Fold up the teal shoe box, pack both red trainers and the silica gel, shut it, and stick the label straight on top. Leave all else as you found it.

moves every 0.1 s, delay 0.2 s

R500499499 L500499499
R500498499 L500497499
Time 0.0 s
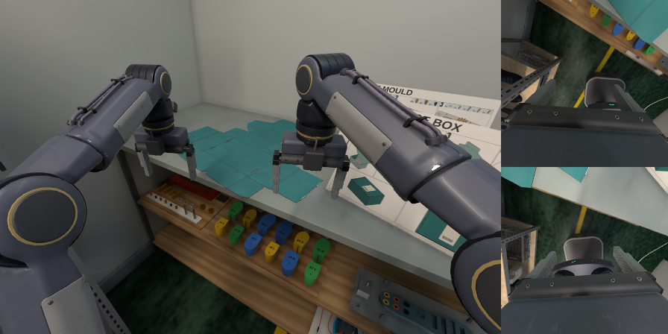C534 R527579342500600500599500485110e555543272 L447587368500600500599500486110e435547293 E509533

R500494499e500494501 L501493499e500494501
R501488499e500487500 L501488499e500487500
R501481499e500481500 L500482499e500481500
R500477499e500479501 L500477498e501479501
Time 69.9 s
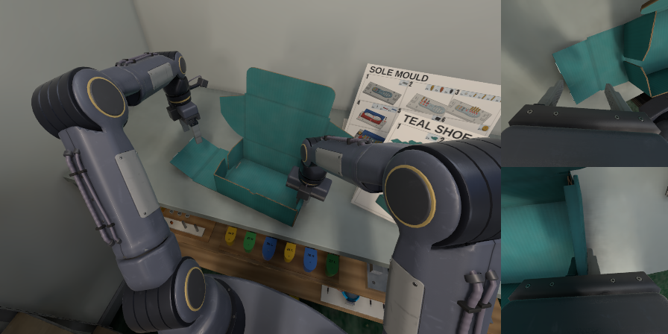C551 R542654339500600500589500454010e550545278 L448632391510599493571488431080e437553320 E523550

R526503497 L485528512499485500500
R515503497 L487538508500493500510
R507503498 L490541505
R503503498 L494536501500500500506
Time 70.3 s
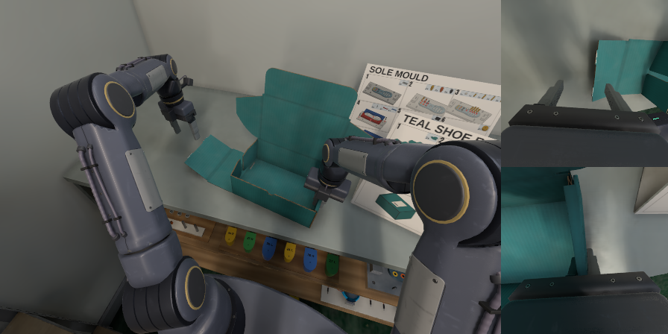C551 R553654338500600500589500454010e555545278 L441643397512599493588486454074e435559327 E523550

L498528500
L500515499
hold
hold
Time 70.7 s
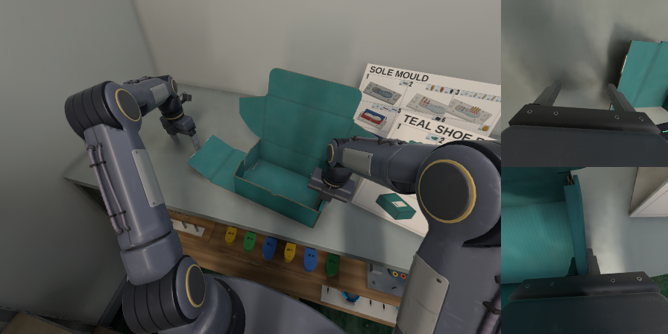C551 R553654338500600500589500454010e555545278 L439655398513599493588485454090e434564330 E523550

hold
hold
hold
L506502495
L512503492
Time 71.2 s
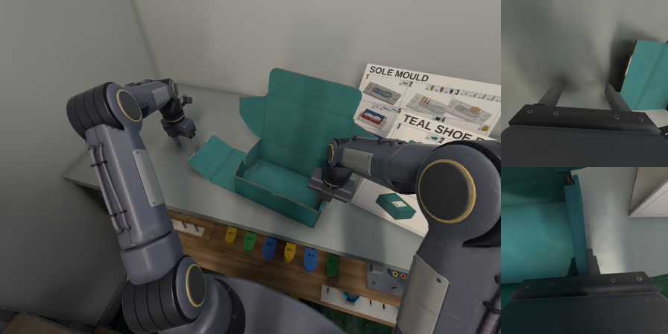C551 R553654338500600500589500454010e555545278 L439655398512599493588486454080e434564330 E523550

L513497492500500499500
L510489493499499497500
L511485493497500495500
L513484492496500494500
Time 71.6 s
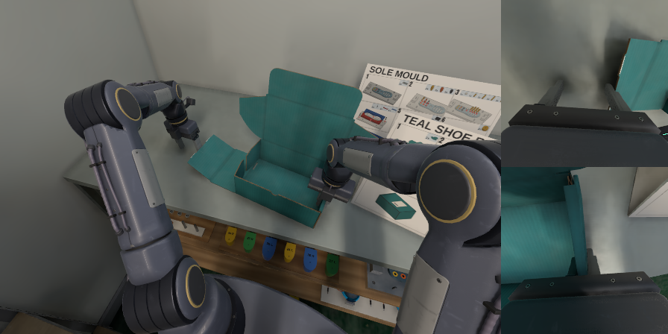C550 R553654338500600500589500454010e556545278 L443653395515599492588483455080e435562329 E523550

L515482491496500492500
L517479490496500491500
L519478489495500491500
L522477488496500492500
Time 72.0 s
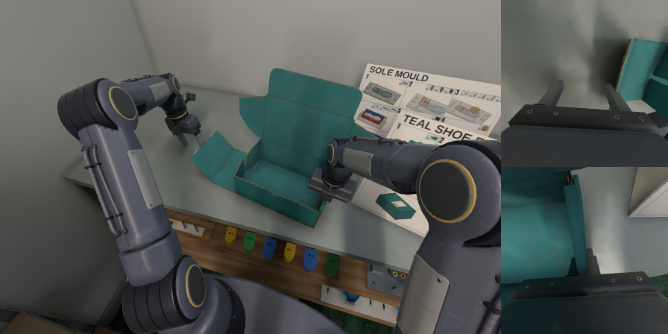C550 R553654338500600500589500454010e556545278 L449647392525596487585472456080e434560327 E523550

L524476487496500493500
L527474486497500494514
L529477484497500495500
L532478483497500495500
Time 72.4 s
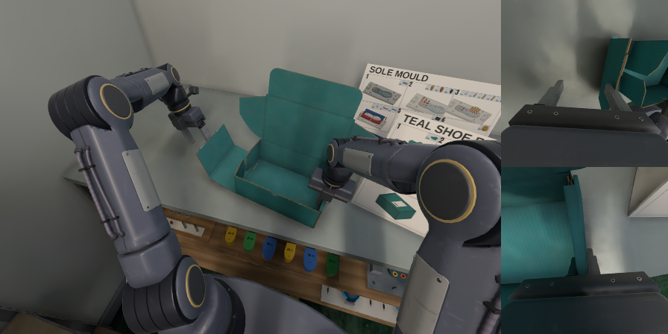C551 R553654338500600500589500454010e556545278 L458637387535592482582461458080e434557324 E523550

L536482480497500494500
L537487479497500493500
L538493479497500493500
L539498479496500493500
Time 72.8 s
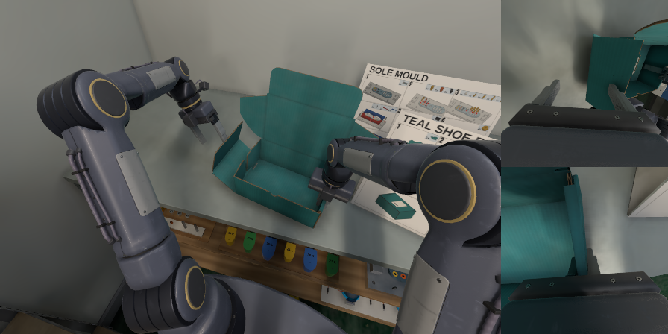C550 R553654338500600500589500454010e555545278 L472630380542588478578453460094e436552320 E523550

L539504479497500494500
L538509479498500496484
L536511480
L534511481500501501500
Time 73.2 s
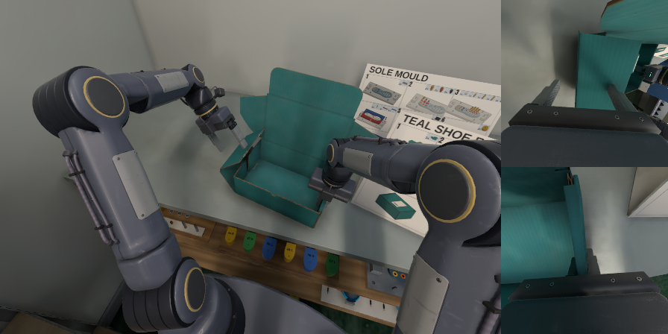C550 R553654338500600500589500454010e555545278 L488631372550583475574444462094e438551318 E523550

L529509484502501503500
L524507486503500506494
L515507491505500510500
L506510496507500515493
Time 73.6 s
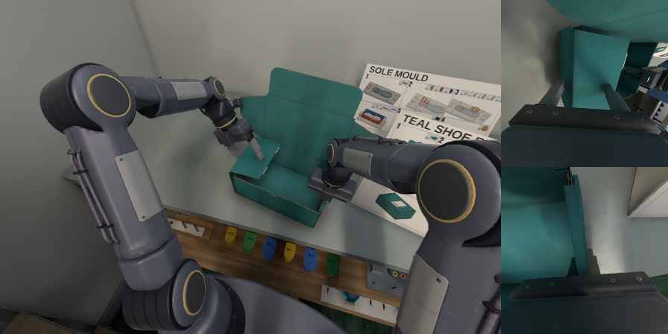C550 R553654338500600500589500454010e555545278 L502635365545586477577449461073e442549318 E523550

L502512498509500517500
L501513498509500517492
L500513499508500516500
L500512499507501514492
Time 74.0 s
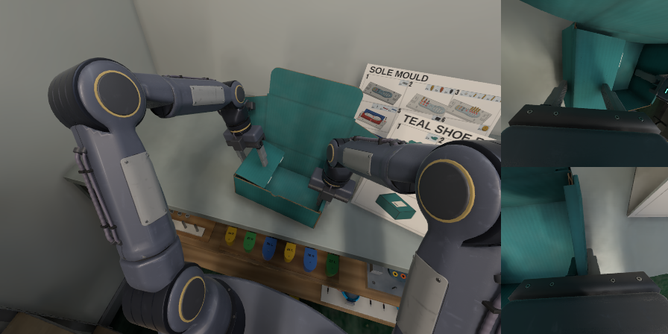C550 R554654338500600500589500454010e555545278 L501639365522597488586475456060e448546316 E523550

L499510500506501510500
L500509499504500507490
L499509500503500506493
L500510499502500505490
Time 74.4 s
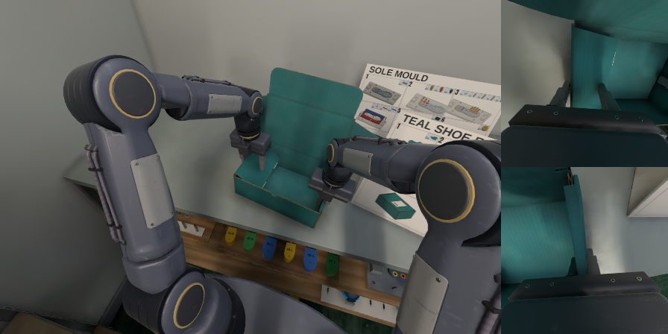C550 R554654338500600500589500454010e555545278 L500642366507600497589493454046e454545315 E523550

L499510499502500504490
L497509500502500504490
L494512502501500502460
L491516503500500501490
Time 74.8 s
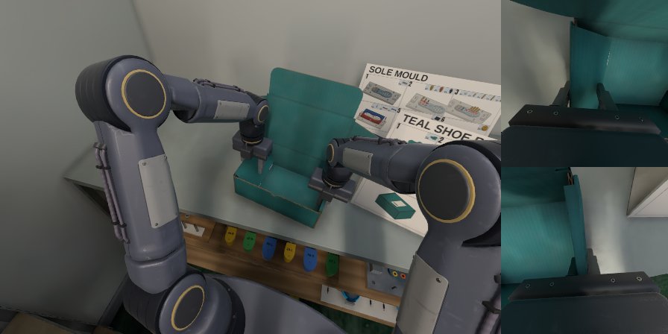C550 R553654338500600500589500454010e555545278 L499646366500600500589500454044e456545316 E523550

L491518504500500500490
L492519503500500500490e497508511
L494513502500500500470e497506508
hold
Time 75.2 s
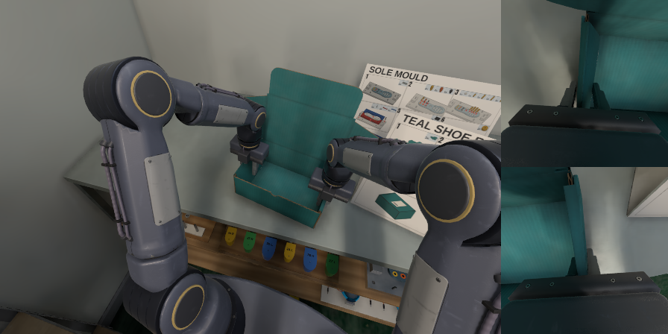C550 R553654338500600500589500454010e555545278 L496652368500600500589500454038e456547319 E523550

hold
hold
hold
hold
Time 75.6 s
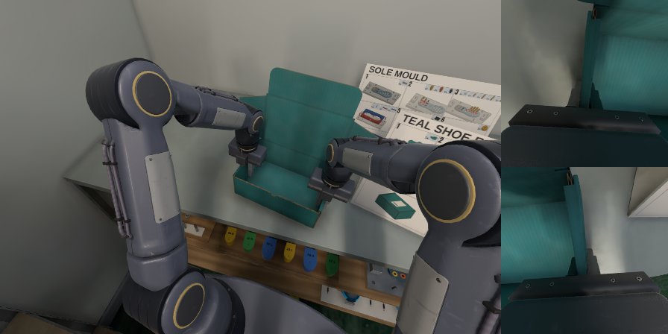C550 R553654338500600500589500454010e555545278 L496654368500600500589500454009e456548320 E523550

R500499499
hold
hold
hold
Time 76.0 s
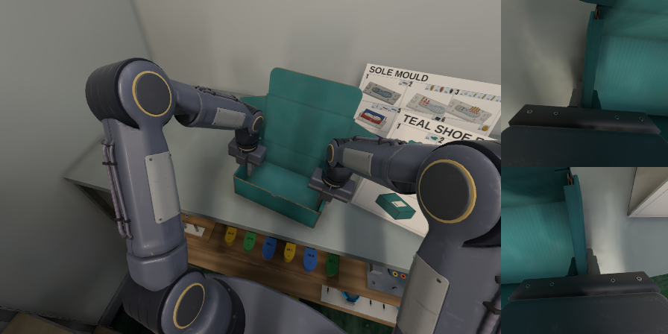C551 R553654338500600500589500454010e555545278 L495653368500600500589500454009e456547319 E523550

hold
L500499499500500500510
L499498500500500499495
hold
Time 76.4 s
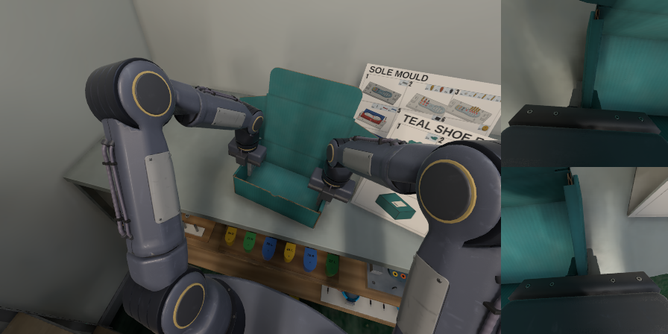C551 R553654338500600500589500454010e555545278 L495653368500600500589500454009e456547319 E523550

R501500499 L499499500500500500483
L500499499
hold
hold
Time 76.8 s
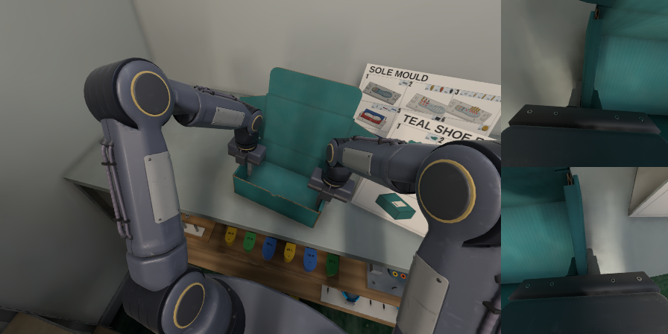C551 R553654338500600500589500454010e555545278 L495653368500600500589500454009e456548319 E523550

hold
hold
hold
L500499499500500499517
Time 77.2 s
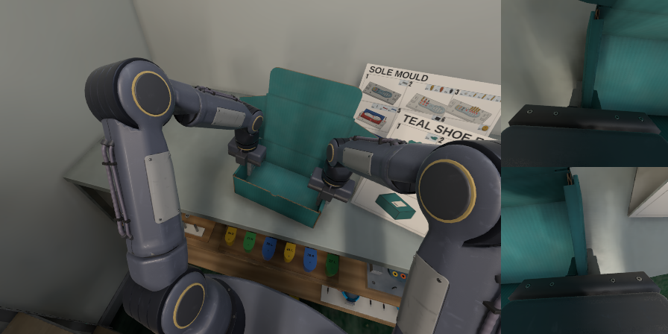C551 R553654338500600500589500454010e555545278 L495653368500600500589500454009e456547319 E523550

hold
hold
hold
hold
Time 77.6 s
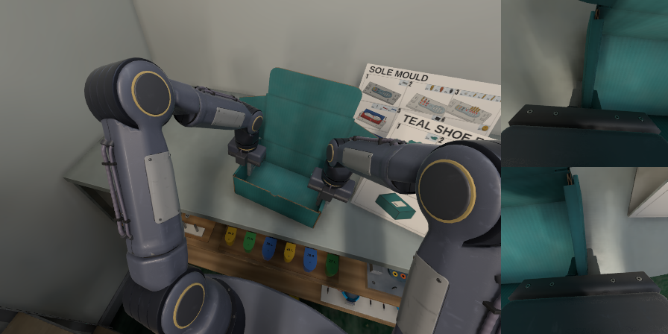C551 R553654338500600500589500454010e555545278 L495653368500600500589500454025e456547319 E523550

hold
L499499499501500501500
L497498500502500504500
L495498501503500506500
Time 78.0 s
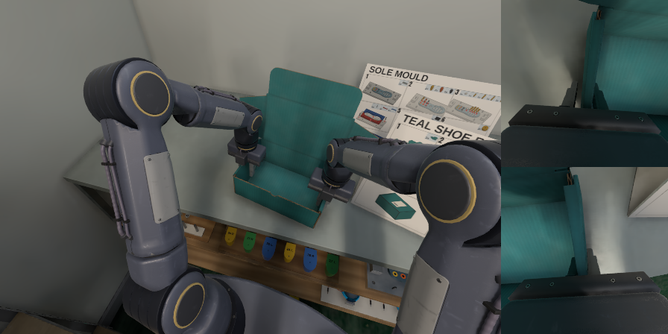C551 R553654338500600500589500454010e555545278 L495653368499600501589501454026e455547319 E523550

L494498502504500507500
L494498501504499508500
L496498501504499508500
L497499500504500507500
